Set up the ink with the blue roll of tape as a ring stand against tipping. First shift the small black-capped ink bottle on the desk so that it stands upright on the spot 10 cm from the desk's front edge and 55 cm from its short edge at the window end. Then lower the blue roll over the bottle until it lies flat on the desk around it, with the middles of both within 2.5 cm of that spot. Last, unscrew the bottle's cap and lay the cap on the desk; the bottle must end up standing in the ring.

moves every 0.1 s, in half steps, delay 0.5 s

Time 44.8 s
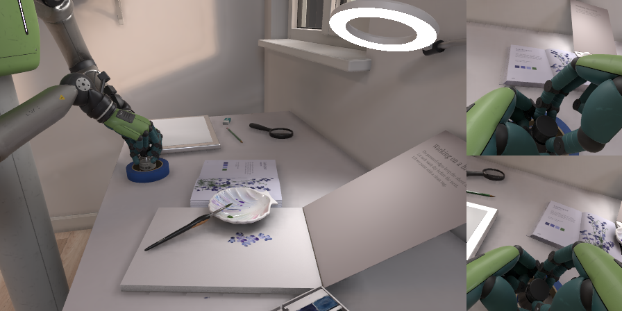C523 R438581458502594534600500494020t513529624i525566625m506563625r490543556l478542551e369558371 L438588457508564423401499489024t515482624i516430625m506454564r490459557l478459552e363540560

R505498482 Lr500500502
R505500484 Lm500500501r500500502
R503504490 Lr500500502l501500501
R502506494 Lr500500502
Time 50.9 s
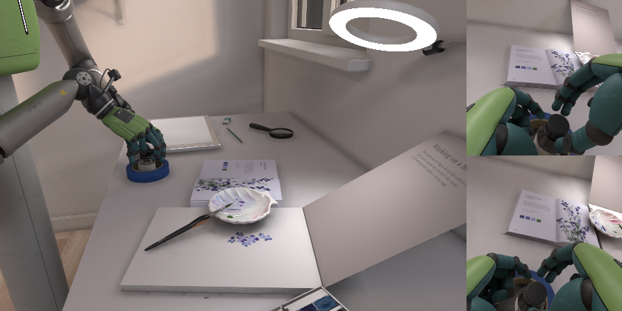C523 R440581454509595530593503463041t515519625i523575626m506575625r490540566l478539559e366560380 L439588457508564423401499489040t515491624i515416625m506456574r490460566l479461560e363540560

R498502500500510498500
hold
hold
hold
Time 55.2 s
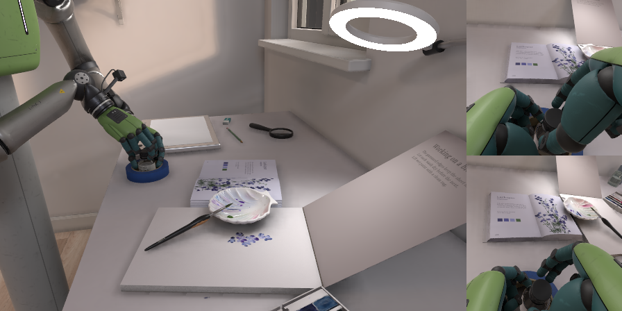C523 R439582455520594527581500442041t515519625i523575626m506575625r490540566l478539559e362562388 L438591457508571430401500489028t515483624i515424625m507456574r490460566l479461560e364541559

Lm500500497r500500497
Lt505460484i506539483m500500497r500500497l501499498
Lt505460485m500500497l500500498
Lm500500497r500500497l500500498
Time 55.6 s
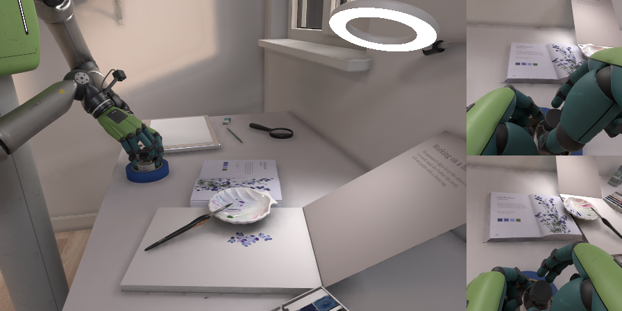C523 R439582455520594527581500442041t515519625i523575626m506575625r490540566l478539559e362562388 L438590457508571430401500489024t515480624i515427625m507456574r490460565l479461559e364541559

L500502500m500500497r500500497l500500498
Lt504463486i505537485m500500497l500499498
L500504500t503471491i504529490m500500497r500499497l500499498
Lt502479495i502521494m500500497l500499498
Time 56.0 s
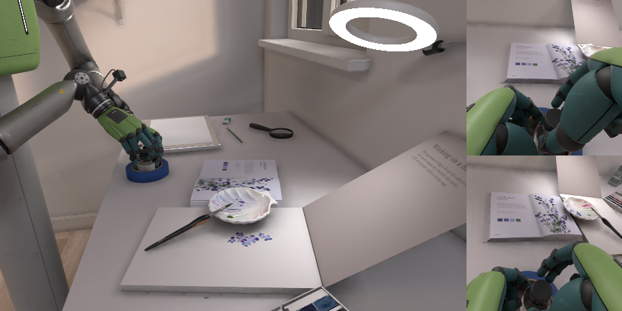C523 R439582455520594527582500442041t515519625i523575626m506575625r490540566l478539559e362562388 L438590457508571430401500489021t515478624i515428625m507456570r490460562l479460556e364541559

Lm500500497r500499498l500499498
Lt502475493i502526492m500499498r500499499
Lt502471491i503529490
Lt503467489i505533488r499498499
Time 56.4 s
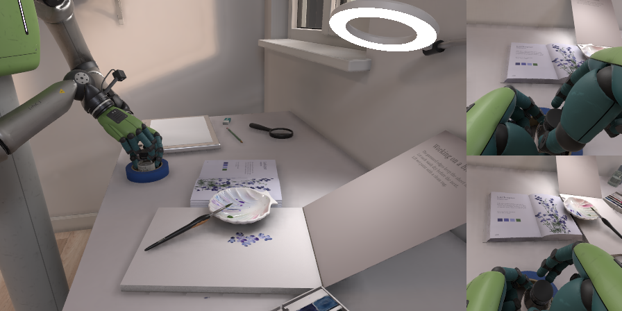C523 R439582455520594527582500442041t515519625i523575626m506575625r490540566l478539559e362562388 L438591457508571430401500489022t515479624i517428625m507456566r490460559l479460553e364541558

Rt500506500i500494500m500495500 Lt504461486i507538485
R498500498 Lt504460485i504539483
R498500498500498500500i500494500m500495500 Lt508460485i495539482
R500500500500494500500t500505500i500494500m500495500 Li504539483
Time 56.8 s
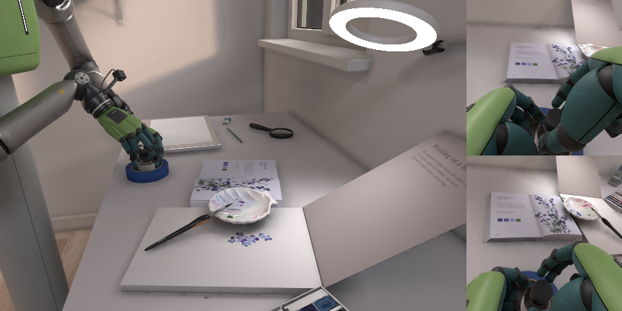C523 R439582455520594527581500442041t515519625i523575626m506575625r490540566l478539559e362562388 L438591457508571430401500489023t516479624i515428625m507456563r490459557l478458551e364541558

R500500500500488500500t500505500i500494500m500495500 Li507538484
R500500500500482500500i500493500m500495500
R500500500500476500500t500505500i500499500m500501500
R500500500500468500500t501514496i499491497m500493497r500500499 L500504498
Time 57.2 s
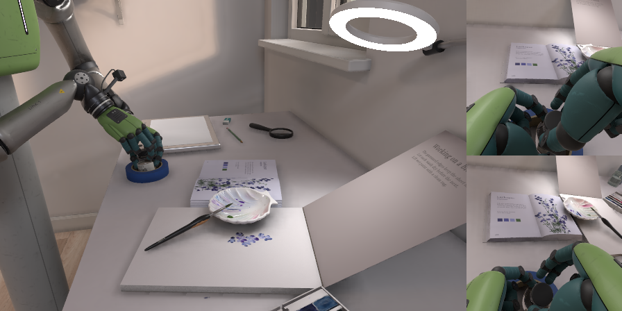C523 R438582455520594527582500442032t515524625i523570626m506571625r490540566l478539559e362562388 L438590456508570430401500489022t514479624i515428625m507455563r490457556l478458551e364541558

R502500500500464500500t502529489i498484494m499486494r500500497l500500498 L500506498
R502500498500464500500t504538482i497477491m499479491l501500497
R500500498500472500500r500500497e518488459
R500498500502486500500t501537482i496477491m500480491r500500497l501501498 Lt501459483
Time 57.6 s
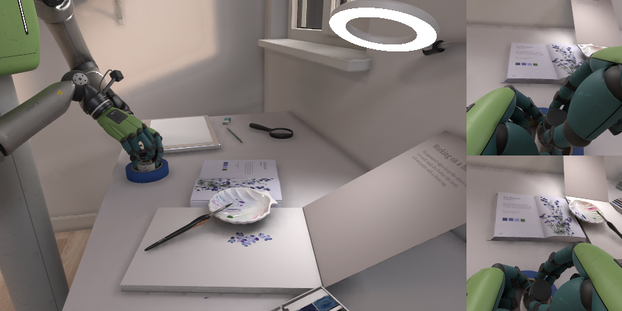C523 R438582455517594529587499451025t515527625i524566627m506567626r490540566l478539559e363561383 L438591457508571430401500489022t517479625i515429625m507455563r490457556l478458551e364541558

Rr500500497l500500498 L500504500
Rt499536482r500500497l500500498
hold
R500498500500492502500t498536482r500501497l500501498
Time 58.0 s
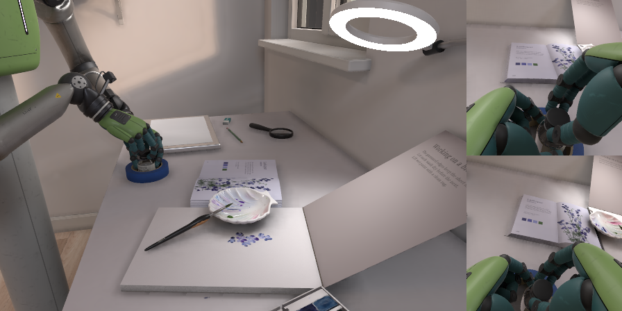C523 R439582455509594532597499475020t519531624i524565626m505566625r490540563l479540557e366559374 L438591457508570430401500488022t519479625i515429625m507455563r490457556l478458551e364542558

R502500498500476502500
R504500498500466500500
R502500500500464500500t497536482m501481492r499501498l500501498 Lt500460484
R502500500500462502500
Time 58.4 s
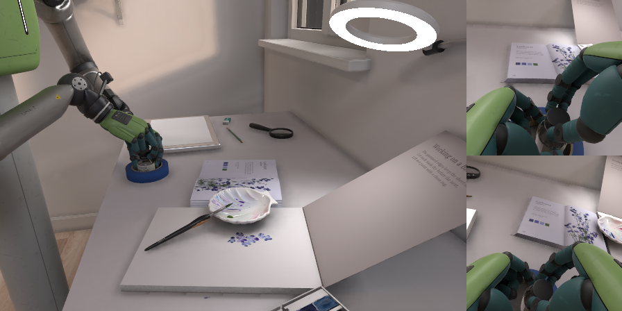C523 R439582455508594533598499478020t519531624i522565626m505566625r490540560l479540554e367559373 L438591457508570430401500488022t518479624i515429625m507455563r490457556l478458551e364542558

R500500500502462502500
R500500502502472500500t495538482m500484494r500502499
R498500502502486500500 Lt498460484
Rt492538481
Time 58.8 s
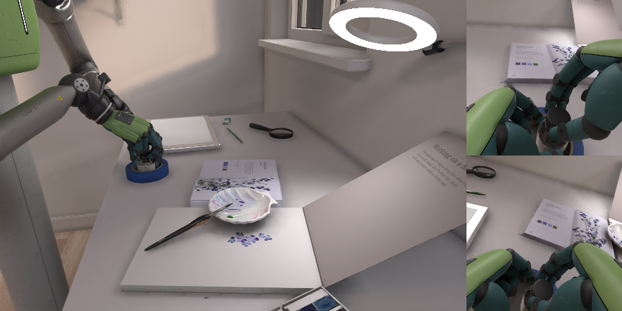C523 R439582454502594533600499496019t520531624i522565626m505565624r490541558l479541553e371556366 L438591457509571430401500488021t519478624i514429625m507455563r490457556l478458551e364542558

hold
R498500504500498502500t491538481
hold
hold
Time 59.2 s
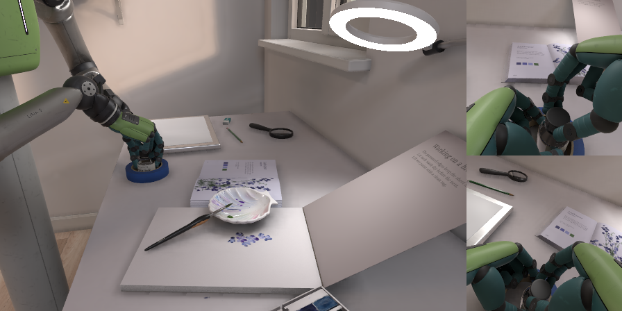C523 R439582454494594533598500518020t522529624i522565625m506563624r490542556l478542551e375552360 L438591457509571430401500488021t519479624i514430625m507455563r490457556l478458551e363542558

R498500502500482500500t490538481m500486495
R500500502500468500500e532474470 Lt497460484i507537484
R500500502502476502500t489538481i499478492e527478477
hold
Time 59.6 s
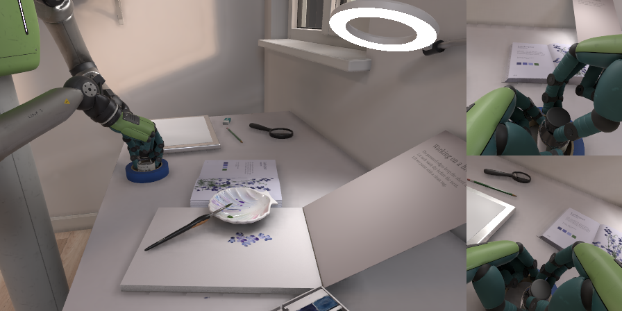C523 R439582454494594533598500519020t521529624i522565625m506563624r490543556l478542551e375552360 L438591457509571430401500488021t519479624i514430625m507455563r490457556l478458551e363542558

hold
R500502502500498500500t492538481i498479492m500483493
R502502498t502536483i498484494m499479490
R502500500500500500500t512534486i498489496m498476489
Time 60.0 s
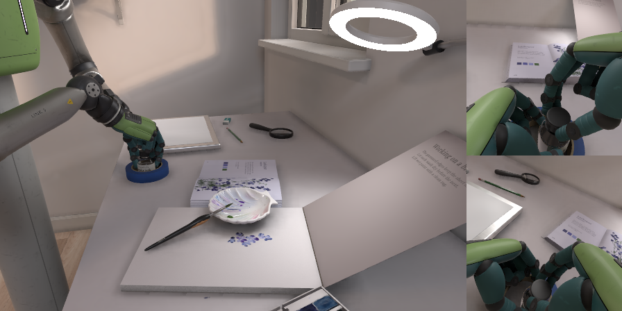C523 R439582454490594531595500531020t520529624i522565625m506563624r490543556l478542551e379549357 L438591457509571430401500487021t519479624i514430624m507455563r490457556l478458551e363542558

Rt519531488i498493497m497475488
Rt522531488
Rt523532488
R500500500500500500500t523533486i497492496m497474487
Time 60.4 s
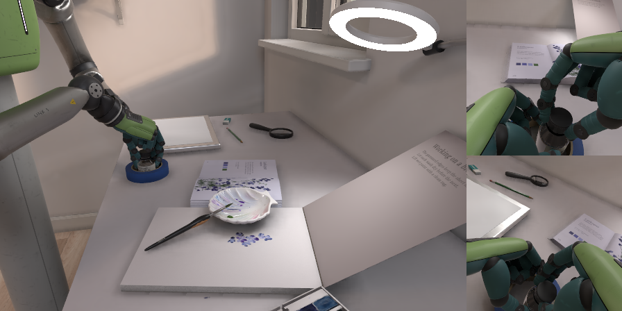C523 R438581455488594532594501534014t498533621i524556624m508569626r490543556l478542551e380549357 L439591457509570429401500488021t515478624i514429625m507455563r490457556l478458551e364542558

hold
Rt520535484i496488495
hold
Rt519535485
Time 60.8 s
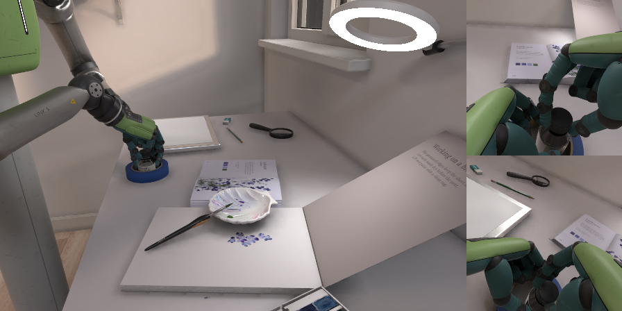C523 R438581455488594532594501534014t498533621i525556624m508569626r490543556l478542551e380549357 L439591457508570429401500488020t514478624i514429625m507455563r490457556l478458551e364541558

Rt509518495i499493497m496487495 Lt501466488i506533488
Rt497501499i500499499m500500501 Lt501470490i505530490
Rt496500499i500500499m501501501 Lt501473492i505527492
Rt497500499i500501500m502502500 Lt501475493i505525493
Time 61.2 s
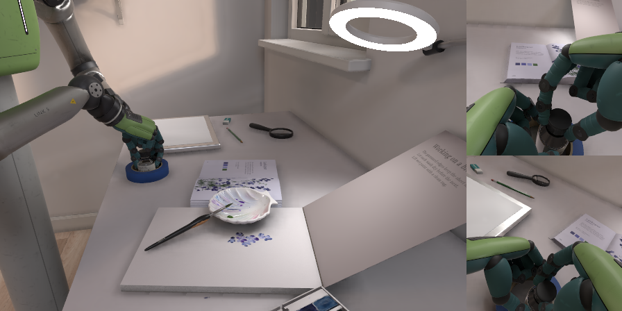C523 R438581455488594532594501534017t505531622i524560625m512568626r490543556l478542551e380549357 L439590457508570429401500489020t513478624i515429625m507455563r490457556l478458551e364541558

Rt499500499i500502500m501502499 Lt500477494i503524493
Rt500498499i500503500m501503499 Lt500479494i502523493
Rt505491501i500510501m498507500r500499502l500499501 Lt500480495i501522494
Rt510489502i500511501m496506500r500498506l501498505
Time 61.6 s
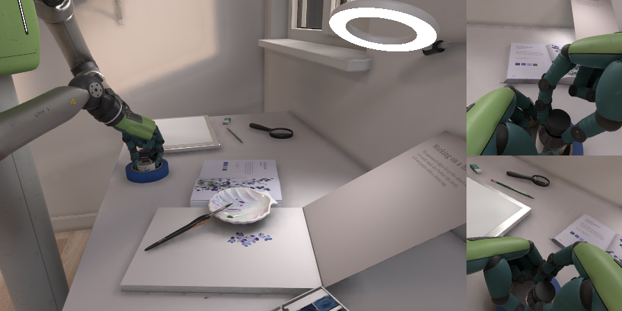C523 R438581455488594532594501534021t505529623i525561625m511569626r490543556l478542551e380549357 L438590457508570429401500489021t512478624i515429625m507455563r490457556l478458551e364541558

Rt509493502i499509501m495502500r500498504l500499504 Lt501481495
Rt506498501m496499499r500497504l500499503 Li502521494
Rr500499505l501498503
Rt502501500
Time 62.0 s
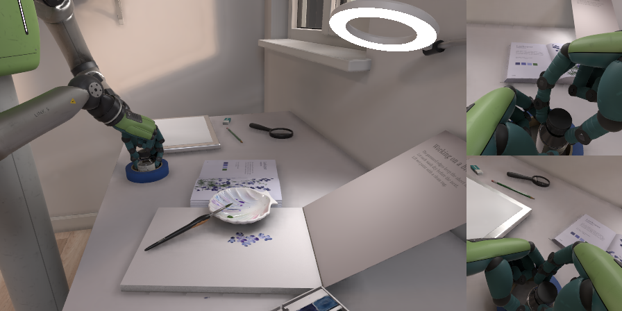C523 R438581456488594532594501534025t504527622i524563625m513571626r490543556l478542551e380549357 L438591456508570429401500489021t513477624i517428625m507455563r490457556l478458551e364541558

R502502496500502500500m499500500l501499503
R507504490500508498500r500500502
R507504490498520498500r500500501
R500500496500538500500l500501501
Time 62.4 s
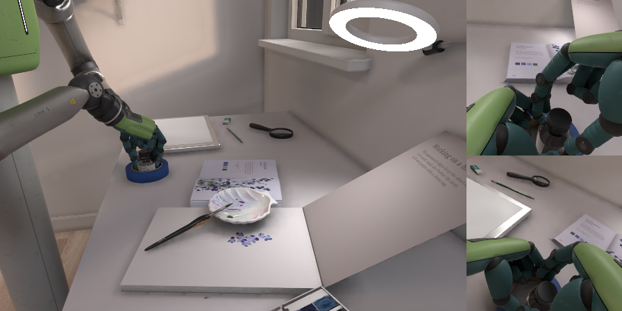C523 R438581455488594532594501534041t513519624i524574626m508575625r490540561l478540555e380549357 L438591456508570429401500489021t513478624i516428625m507455563r490457556l478458551e364541558

R498498502500554500500 Lt501481496
R496500502500564500500e452540568
R496500502500570498500e454536578
R496498502500570498500e457532588
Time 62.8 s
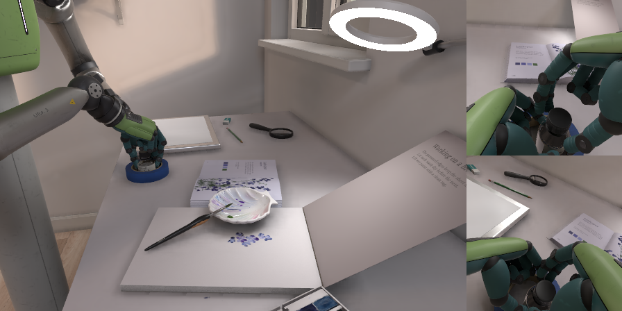C523 R439582454490594532596500529040t515519624i524574626m506574625r490540566l479538559e377550358 L438591456508570429401500489021t513478624i515428625m507455563r490457556l478458551e364541558

R496498502500566500500e468524586
R496500502500558500500e478514579
R498500502498540500500
Lt502481495i503520495
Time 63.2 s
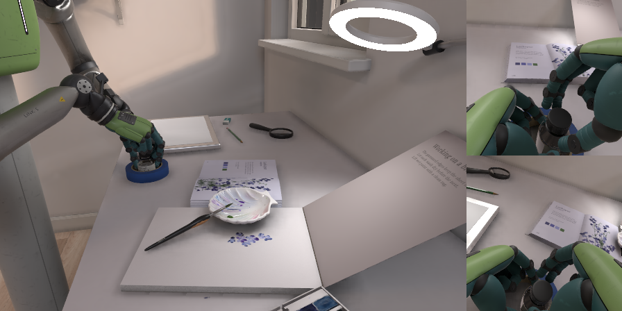C523 R439582454504594534599500488040t515519624i524574626m506575625r490540566l479539559e367558371 L439591457508570429401500489021t514478624i515428625m507455563r490457556l478458551e364541558

hold
R500500502500500500500
R500500502i500498500
Rt500505500i500494500m500495500
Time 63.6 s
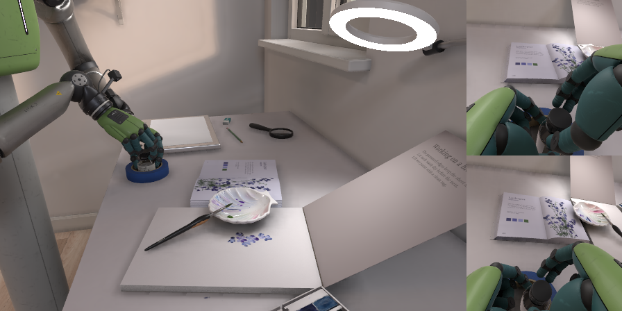C523 R439581454518594529584500445040t515519624i524574626m506575625r490540566l479539559e362562387 L438591457508570429401500489021t514478624i515429625m507455563r490457556l478458551e364541558

hold
Ri500494500m500495500
Rt500504500i500494500m500495500
Ri500494500m500495500
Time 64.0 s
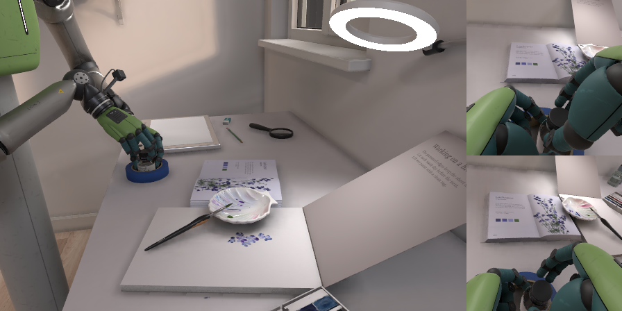C523 R439581454520594527581500442040t515519624i524574626m506575625r490540566l479539559e362562388 L438591457508570430401500489021t515478624i517428625m507455563r490457556l478458551e364541558

Rt500504500i500498499m500495500
Rt500504500i500500499m500501500
Rt500504499i500495499m500498499
Rt501510497i499491498m500494497r500501498l500500498 Lt503480496i501520495
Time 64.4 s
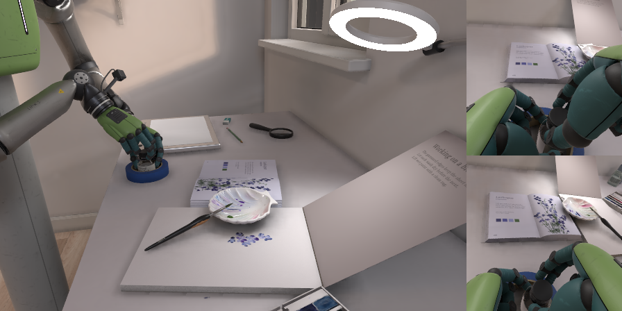C523 R439581454520594527582500442029t515524624i524567626m506569625r490540566l479539559e362562388 L438591457508571430401500489021t515478624i517428625m507455563r490457556l478458551e364541558

Rt501516495i498487497m500490496r500500497l501500497
R500500500500488500500t501517495
R500500498500468500500m499491497r500500497l501501497
R500500496500452500500r500500497
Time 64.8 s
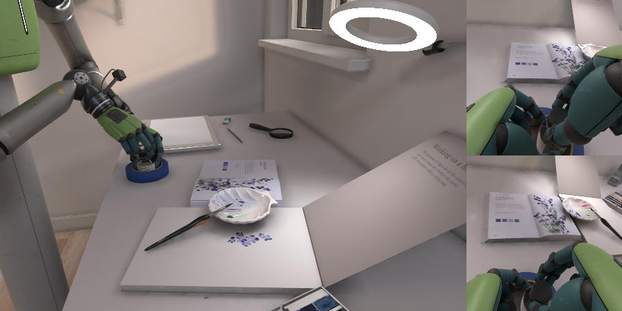C523 R439581454520594527582500442025t515527625i524566625m506568626r490540566l479539559e362562388 L438591457508571430401500489021t515478624i517428625m507455563r490457556l478458551e364541558

R500500498500442500500l500500498e528482421
R502500498500436500500r500500497l500500498e538474414
R502500498500430502500e546464414
R502500498500426502500r500501497l500501498e554456417
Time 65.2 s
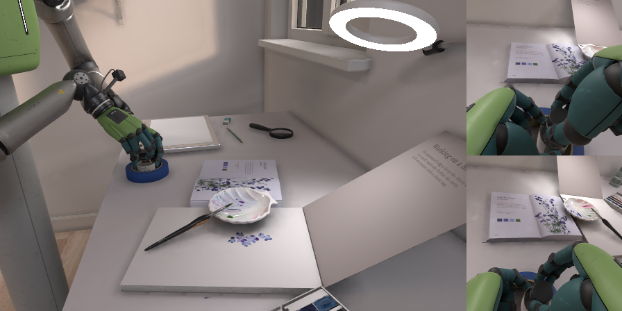C523 R439582454518594529585500448022t515528624i524563626m507566625r490540563l479539557e362561384 L438591457508570430401500489022t516479624i516429625m507455563r490457556l478458551e364541558

R504502500500426502500
R504500500502428502500
R504500500502432502500r499501498l500501499
R504502500500440500500
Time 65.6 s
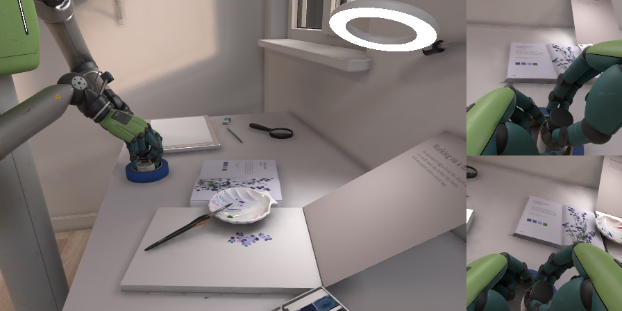C523 R439581454504594533600500490022t515528624i524563626m506566625r490540560l479540554e370556366 L438591457508570430401500489022t516479625i516430625m507455563r490457556l478458551e364541558

R504500500500448500500 Lt501479494i502518495
R502500500502466500500t501517495r500502499l500501499
R502502498502486500500
R500502498500496502500
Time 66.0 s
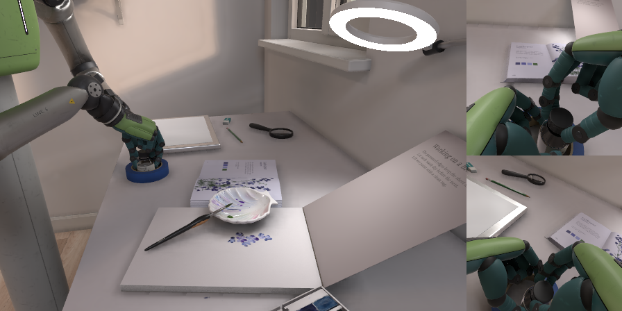C523 R439581454485594530590501543021t515528624i524563626m506566625r490541558l479541552e384545353 L438591457508571430401500489022t517479625i516430625m507455563r490457556l478458551e364541558

hold
R500500500500500500500t500516495i499491497
Rt500508498i499496499m500496499
R500502500500504500500t500499500i499500500m500500501 Lt500479495
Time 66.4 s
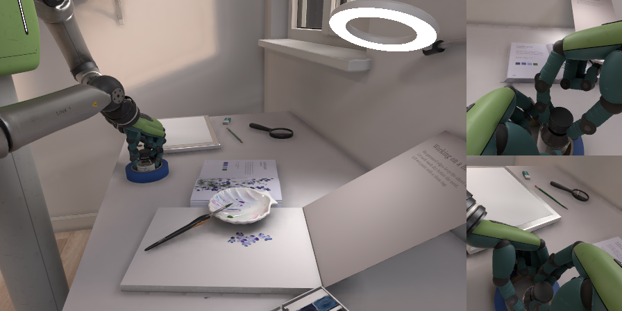C523 R439581454477594524572500570021t515527624i524562625m506565625r490542556l478542551e391538351 L438591457508571430401500489022t517479624i516429625m507455563r490457556l478458551e364542558

R500502500500506500500i500501500m500501500
R500502500500506500500t500499500i500502500m500502500
R498502498500516500500t500499500i500502500m500502500
R498500498500532500500t500497500i500503500m500503500
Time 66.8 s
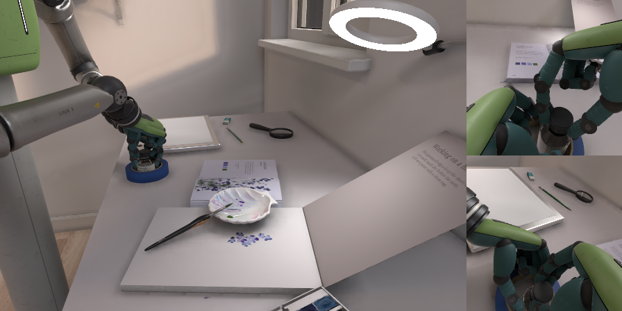C523 R439581454476594524571500570021t515527624i524562625m506565625r490543556l478542551e392538351 L438591457508571430401500489022t517479624i516429625m507455563r490457556l478458551e364542558

R498498500500546500500t500494500i500510499m500507500r500499502l500499501
R498500500500556500500t500495500i500511499r500498506l501497503
R496500500500562498500i500507500m501504500r500498504l501498506e444548539
R496498502500568498500i500501500r500499507l500499504e443550553
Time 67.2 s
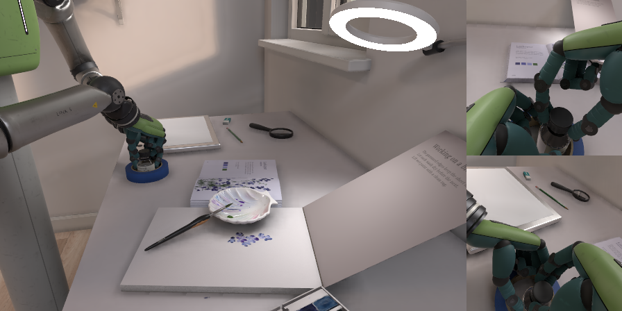C523 R439581454477594525575500566026t515525624i524565626m506567625r490543556l478542551e389540351 L438591457508570430401500489022t516479624i516429625m507455563r490457556l478458551e364542558

R496498502500572498500r500499505l500500502
R498498502500570500500r500499505l500500502
R498500502500568500500r500500502
R498500502498566498500r500500501e466526582
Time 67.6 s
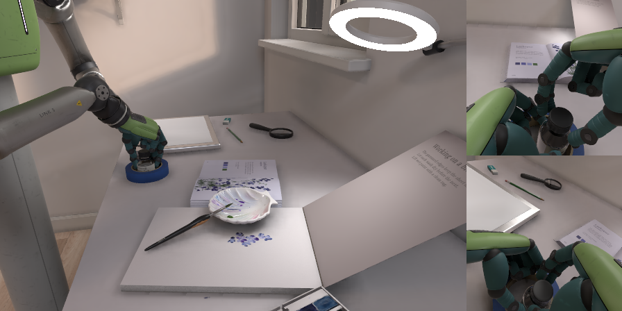C523 R439582454487594532594501535039t515520624i524575625m506574625r490541559l478540553e378549356 L438591457508570429401500489022t516479624i516429625m507455563r490457556l478458551e364542558

R496500504498560498500l500500502e478518577
R498500504498550500500
R498500504500534500500
hold
